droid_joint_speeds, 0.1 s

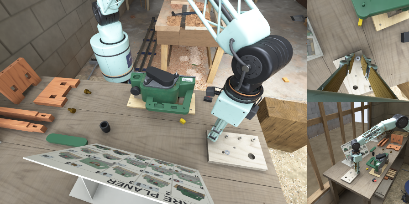R joints 46 54 65 0 61 -16, 713 -711 48, 0 0 -100, 50 87 0, 28. Torso joints 18. Camera 535 -1018 582, -13 62 -77, 99 16 -4

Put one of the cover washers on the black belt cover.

[0.00, 0.00, -0.01, 0.00, 0.02, 0.00, 0.92, 0.000]
